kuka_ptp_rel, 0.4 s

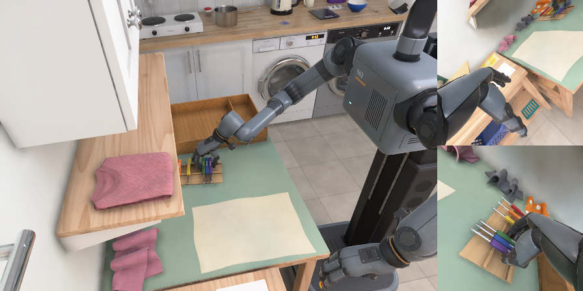R joints 25 35 -41 96 12 -69 56, 621 -178 848, 0 -1 -100, 99 -13 0, 38, tips 16 21 123, 26 75 125, 6 75 124, -14 43 56. L joints -1 145 -44 129 -130 -13 -115, 341 399 962, 0 -1 -100, -97 24 0, 96, tips 17 13 122, 29 -106 123, 6 -107 125, -18 -107 121. Torso joints 696. Base. Camera 681 720 1699, -9 -76 -64, -99 16 -5

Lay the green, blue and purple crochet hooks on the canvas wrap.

R: PTP_REL {A1 0.14, A2 0.13, A3 0.25, A4 0.53, A5 0.26, A6 -0.59, A7 -0.16}
R: GRIP(23.1)
